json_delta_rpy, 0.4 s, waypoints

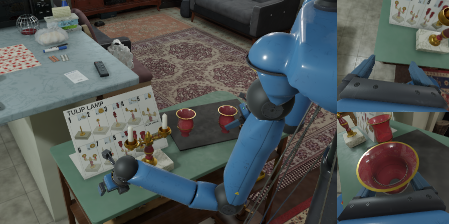R 432 -388 783, 68 50 -53, 59 -81 0, 81. L 533 327 879, 51 -27 -82, -45 -89 2, 94. Base. Camera -124 999 1783, 46 -71 -54, -84 -55 0

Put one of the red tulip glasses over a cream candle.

{"right": {"position": {"x": 0.9, "y": 1.5, "z": 14.7}, "rotation": {"roll": 0.1, "pitch": -0.1, "yaw": 0.0}, "grip": 0.81}}
